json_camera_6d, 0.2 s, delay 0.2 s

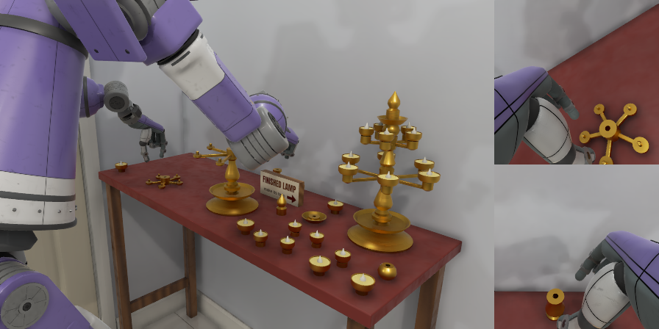R 89 -24 1211, -15 74 65, 92 -13 37, 33, tips 15 14 125, 15 81 126, 6 44 74, -10 40 66. L -289 -28 1271, 1 95 30, -61 24 -75, 26, tips 15 -18 125, 15 -75 126, 6 -43 74, -10 -40 66. Base. Camera 431, 1 -96 -29
{"right": {"position": [0.089, -0.024, 1.211], "rotation": [-0.363, -0.655, 0.663, 0.919, -0.133, 0.372], "gripper": 0.033, "thumb": [0.015, 0.014, 0.125], "index": [0.015, 0.081, 0.126], "middle": [0.006, 0.044, 0.074], "ring": [-0.010, 0.040, 0.066]}, "left": {"position": [-0.289, -0.028, 1.271], "rotation": [0.792, 0.179, -0.584, -0.610, 0.244, -0.754], "gripper": 0.026, "thumb": [0.015, -0.018, 0.125], "index": [0.015, -0.075, 0.126], "middle": [0.006, -0.043, 0.074], "ring": [-0.010, -0.040, 0.066]}, "base": [0.000, 0.000, 0.000]}

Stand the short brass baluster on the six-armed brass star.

{"right": {"position": [0.089, -0.024, 1.211], "rotation": [-0.363, -0.655, 0.663, 0.919, -0.134, 0.371], "gripper": 0.021, "thumb": [0.015, 0.020, 0.124], "index": [0.016, 0.073, 0.125], "middle": [0.006, 0.043, 0.074], "ring": [-0.010, 0.040, 0.066]}, "left": {"position": [-0.289, -0.028, 1.271], "rotation": [0.792, 0.179, -0.584, -0.610, 0.244, -0.754], "gripper": 0.027, "thumb": [0.015, -0.018, 0.125], "index": [0.015, -0.076, 0.126], "middle": [0.006, -0.043, 0.075], "ring": [-0.010, -0.040, 0.066]}, "base": [0.000, 0.000, 0.000]}
